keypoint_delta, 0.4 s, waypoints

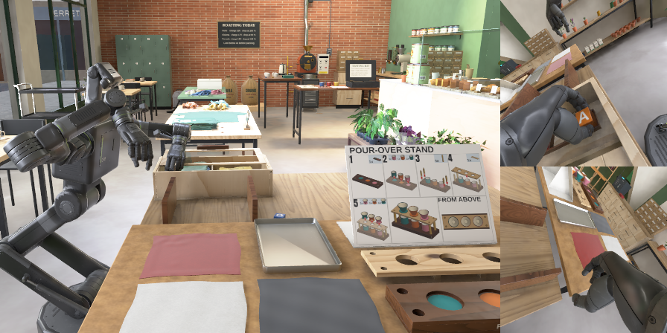R -350 360 1362, 0 100 1, 76 0 -64, 26, tips 16 18 124, 15 75 125, 6 44 74, -10 40 66, -22 39 60. L -336 508 1741, -16 96 -22, -10 21 97, 30, tips 15 -24 124, 24 -69 125, 6 -69 125, -10 -43 56, -22 -42 51. Base. Camera 1391, 0 26 97, 100 0 0

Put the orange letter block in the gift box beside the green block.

R500500500497500503503500497t500500500i500500500m500500500r500500500l500500500 L500501500499501504500499496t500501500i500499500m500499500r500500500l500500500
